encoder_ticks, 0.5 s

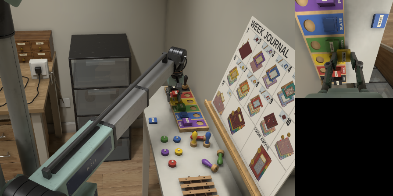R joints -70 94 219 223 0 -95 144, 363 841 920, 0 -1 -100, -96 -27 1, 37. Torso joints 588. Base. Camera 402 -551 1788, -10 84 -53, 99 14 3
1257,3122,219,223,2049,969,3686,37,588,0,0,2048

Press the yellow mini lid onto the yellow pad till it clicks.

1260,3114,244,249,2049,980,3682,28,588,0,0,2048
